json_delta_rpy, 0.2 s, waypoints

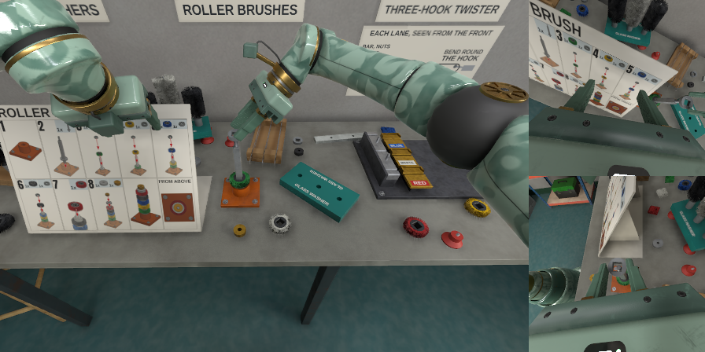R 606 57 216, -18 69 -70, 97 25 1, 32. L 542 246 266, 56 13 -82, 24 -97 1, 76. Base. Head 0 46. Camera 170 1 518, 70 0 -72, 0 -100 0

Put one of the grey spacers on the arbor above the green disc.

{"right": {"position": {"x": 0.0, "y": 0.0, "z": -30.0}, "rotation": {"roll": -2.4, "pitch": -0.6, "yaw": -2.2}, "grip": 0.26}, "left": {"position": {"x": 0.1, "y": -0.9, "z": 0.5}, "rotation": {"roll": 0.3, "pitch": 0.5, "yaw": 0.1}}, "base": {"forward": -0.2, "left": -0.5, "turn_left": 0.0}, "head": {"pan": -0.1, "tilt": 0.0}}
